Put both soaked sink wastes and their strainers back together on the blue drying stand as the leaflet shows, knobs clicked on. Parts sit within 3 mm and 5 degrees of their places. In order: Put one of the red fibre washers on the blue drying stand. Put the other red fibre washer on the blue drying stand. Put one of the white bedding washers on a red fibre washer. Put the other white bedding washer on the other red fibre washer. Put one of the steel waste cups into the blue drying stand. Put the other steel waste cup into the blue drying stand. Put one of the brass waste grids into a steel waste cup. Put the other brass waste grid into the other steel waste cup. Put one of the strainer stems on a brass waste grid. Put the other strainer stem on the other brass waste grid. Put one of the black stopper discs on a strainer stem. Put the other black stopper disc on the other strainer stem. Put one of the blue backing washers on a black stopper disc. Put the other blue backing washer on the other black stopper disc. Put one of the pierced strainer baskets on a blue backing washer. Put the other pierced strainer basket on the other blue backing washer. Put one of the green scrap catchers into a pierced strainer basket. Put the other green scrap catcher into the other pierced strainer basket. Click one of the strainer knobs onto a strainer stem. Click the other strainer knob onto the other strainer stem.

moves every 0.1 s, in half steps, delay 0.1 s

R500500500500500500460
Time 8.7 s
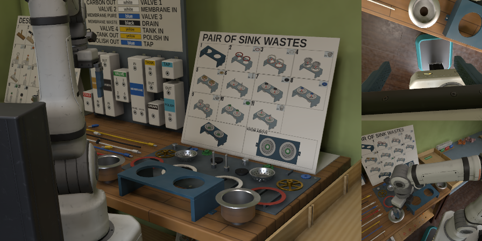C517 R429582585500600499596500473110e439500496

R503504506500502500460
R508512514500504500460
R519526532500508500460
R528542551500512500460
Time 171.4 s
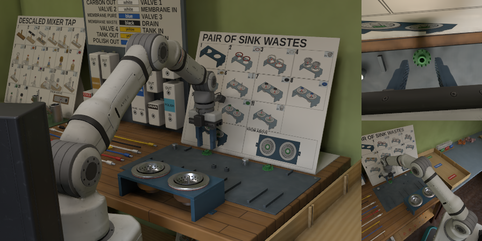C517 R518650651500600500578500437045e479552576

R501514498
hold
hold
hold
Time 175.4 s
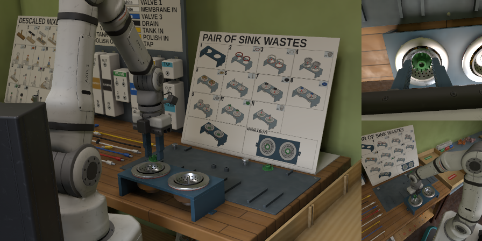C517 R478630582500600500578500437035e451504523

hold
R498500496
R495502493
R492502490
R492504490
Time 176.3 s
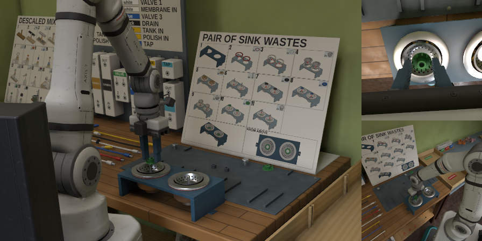C517 R476631579500600500578500437035e450503522

R494506494
R497508498
R500512500
R500512500
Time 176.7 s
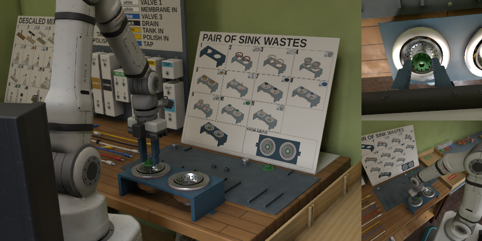C517 R475632578500600500578500437035e450503522

R500512500
R500510500
R500510500
R500510500
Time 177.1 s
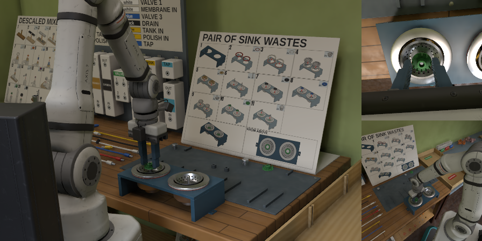C517 R475634578500600500578500437035e450504524

hold
R500504500500500500510
R500500500500500500505
hold
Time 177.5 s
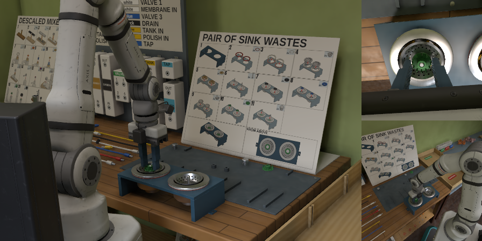C517 R475636578500600500578500437035e451504525

hold
hold
hold
R500486500
R503472499
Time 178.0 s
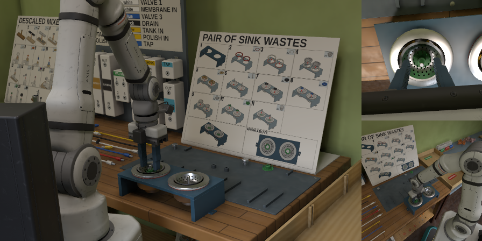C517 R475636578500600500578500437040e451504525

R516462505
R535460511500500500504
R565474524
R588490533
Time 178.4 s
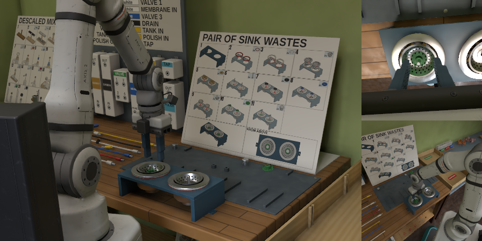C517 R479628580500600500578500437044e450503521

R605500538
R610500541
R611500539
R610500541
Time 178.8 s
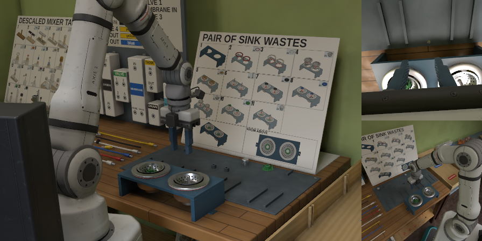C517 R503628589499600500578501437044e463508531

R610500541
R611500539
R611500539
R613500540
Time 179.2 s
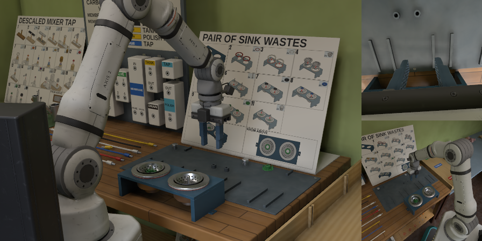C517 R523628596499600500578501437044e472514537

R610500541
R610500541
R609504540
R607510539
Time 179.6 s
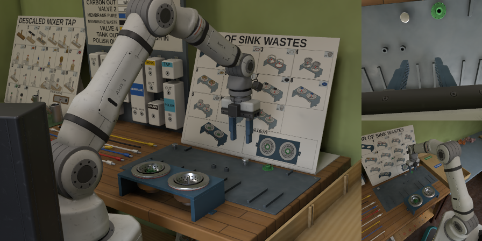C517 R548628606499600500578501437044e489528547

R592532533
R573550526
R544562516
R523558509
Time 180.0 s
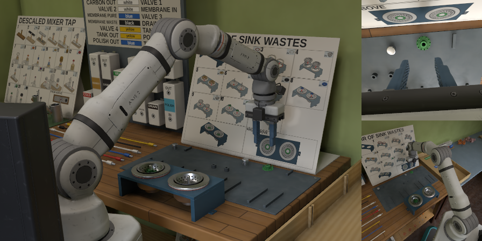C517 R564637611499600500578501437044e500543553

R505542503
R502526501
hold
R500504500
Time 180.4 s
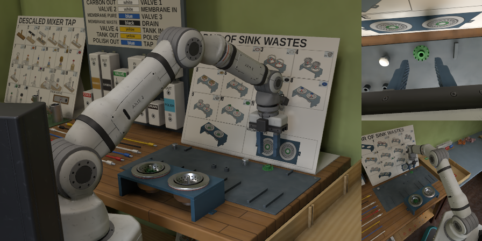C517 R565643612500600500578500437044e502546555

hold
hold
R499506502
R499514502
R500528500
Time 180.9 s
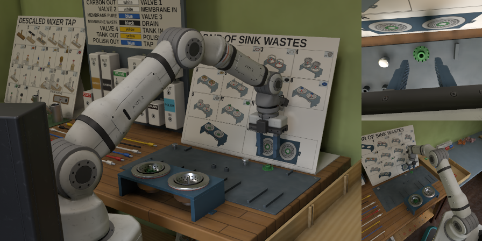C517 R565645612500600500578500437044e502547555

R500536500
R500538500
R500532500
R498522499
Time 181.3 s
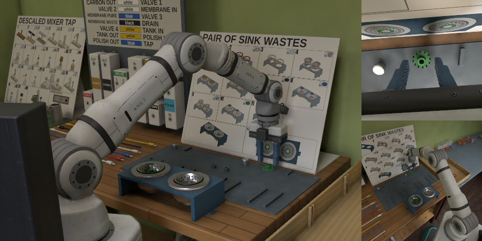C517 R565651612500600500578500437044e503549556

R498514499
R500506500
R500502500
hold
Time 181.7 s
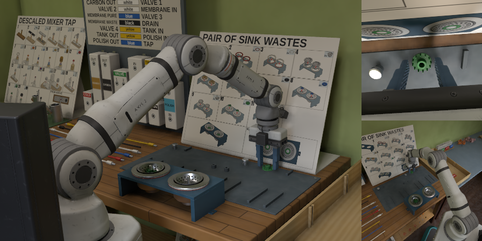C517 R565654612500600500578500437044e504551556

R500500500500500500494
hold
hold
R500498500500500500494
hold
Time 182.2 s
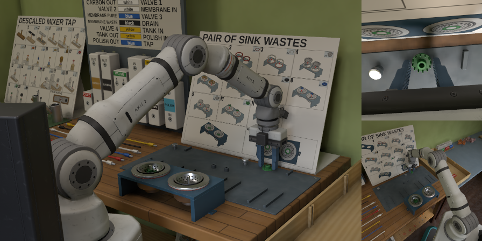C517 R565654612500600500578500437036e504551557

R500500500500500500494
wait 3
R500486500
R498470499
R498442499
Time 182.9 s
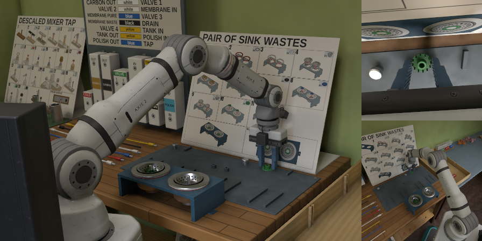C517 R565653612500600500578500437035e504551556

R496420495
R485408486
R468412472
R447430455
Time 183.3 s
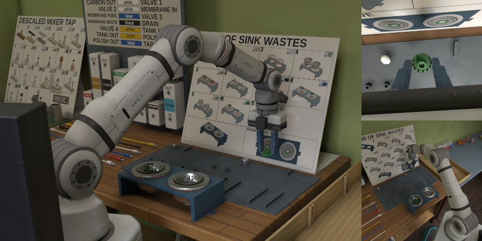C517 R563637610500600500578500437035e498539551

R432452442
R420478430
R415492427
R413498426
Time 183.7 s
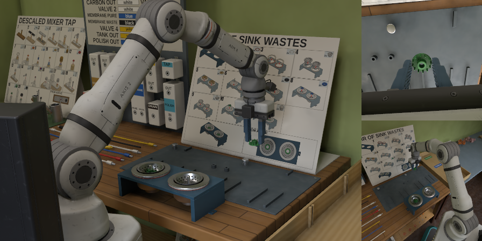C517 R551628600500600501578500437035e490527544

R413500426
R413500424
R413500424
R413498424
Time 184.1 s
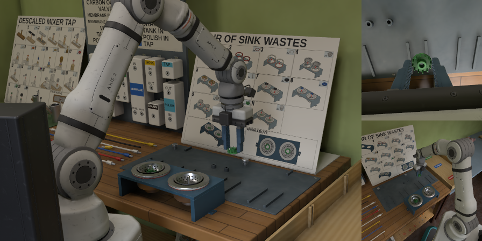C517 R531628583500600501578500437035e474512531

R413500426
R420500430
R428500437
R440502449
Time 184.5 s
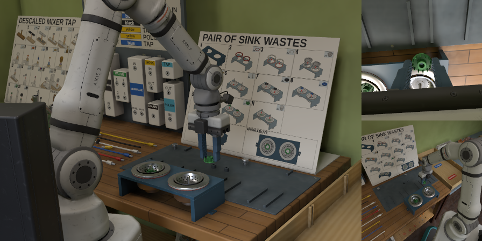C517 R514628568500600501578500437035e463505520

R451506460
R469510473
R485510486
R494506494
